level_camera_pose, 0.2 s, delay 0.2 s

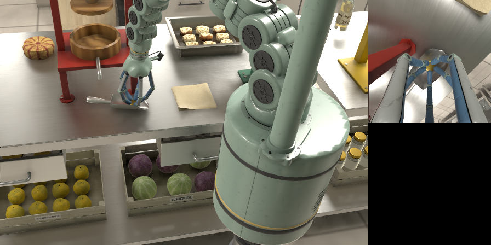R -126 967 1184, -11 99 4, -27 1 -96, 19, tips 0 -12 190, 14 -5 190, 10 14 190, -10 14 190, -15 -5 190. Camera 1898, 3 67 74, 100 -5 0
R469742546489599504473501404019t500500500i500500500m500500500r500500500l500500500

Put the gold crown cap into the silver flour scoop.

R469742546489599505473501404004t500508496i485505493m490486493r510486494l515504493
